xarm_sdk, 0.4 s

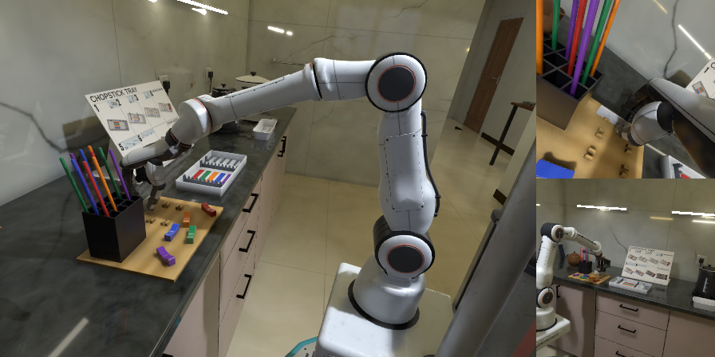R 699 107 888, 8 1 -100, 98 19 8, 12, tips 21 50 177, 34 83 178, 9 83 178, -14 57 93, -31 56 85. Base. Camera 162 647 1309, 31 -85 -42, -92 -37 9
arm.set_servo_cartesian([699.0, 106.6, 888.2, 175.6, 0.3, 100.7])
arm.set_gripper_position(76)
arm.move_thumb(21.4, 49.7, 176.9)
arm.move_index(34.0, 83.3, 178.0)
arm.move_middle(9.3, 83.3, 178.0)
arm.move_ring(-13.8, 57.4, 93.4)
arm.move_little(-30.5, 55.8, 84.7)
base.move(0.0, 0.0, 0.0)

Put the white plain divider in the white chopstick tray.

arm.set_gripper_position(0)
arm.move_thumb(21.5, 58.8, 177.0)
arm.move_index(34.0, 75.8, 178.1)
arm.move_middle(9.3, 74.7, 178.1)
arm.move_little(-29.9, 55.8, 84.1)
base.move(0.1, 0.0, 0.0)
